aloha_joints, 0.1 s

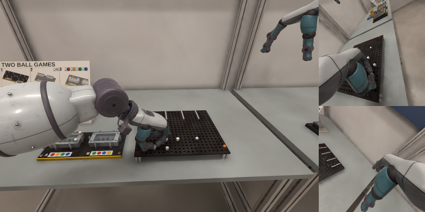R joints 55 89 18 94 89 -90 4, 603 -676 1138, 0 0 -100, 100 0 0, 119, tips 21 -14 152, 30 130 154, 6 130 155. L joints 123 25 -88 110 86 -55 3, 621 -170 847, 0 0 -100, -14 99 0, 0, tips 24 -45 133, 27 -71 135, 9 -54 85. Torso joints 276. Base. Head -23 31. Camera 262 -35 1248, 79 -34 -52, -39 -92 0
[2.146, 0.442, -1.534, 1.913, 1.500, -0.951, 0.044, 0.00, 0.024, -0.045, 0.133, 0.027, -0.071, 0.135, 0.009, -0.054, 0.085, 0.963, 1.548, 0.316, 1.645, 1.546, -1.569, 0.065, 1.00, 0.021, -0.014, 0.152, 0.030, 0.130, 0.154, 0.006, 0.130, 0.155, 0.276, 0.000, 0.000, 0.000, -0.405, 0.543]

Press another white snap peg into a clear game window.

[2.163, 0.447, -1.512, 1.912, 1.529, -0.974, 0.036, 0.00, 0.024, -0.048, 0.132, 0.027, -0.068, 0.134, 0.009, -0.055, 0.082, 0.963, 1.548, 0.316, 1.645, 1.546, -1.570, 0.065, 1.00, 0.021, -0.014, 0.152, 0.030, 0.130, 0.154, 0.006, 0.130, 0.155, 0.276, 0.000, 0.000, 0.000, -0.405, 0.544]
